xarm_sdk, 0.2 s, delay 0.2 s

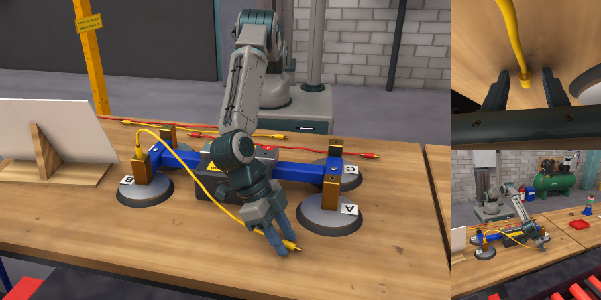R 750 107 15, 13 49 -86, -97 26 0, 40. Base. Camera 1412 135 606, -85 -19 -49, -19 98 -4
arm.set_servo_cartesian([749.5, 107.1, 15.4, 180.0, 30.7, -105.1])
arm.set_gripper_position(313)
base.move(0.0, 0.0, 0.0)

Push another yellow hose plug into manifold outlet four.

arm.set_servo_cartesian([749.6, 107.2, 12.3, 180.0, 30.7, -105.1])
arm.set_gripper_position(4)
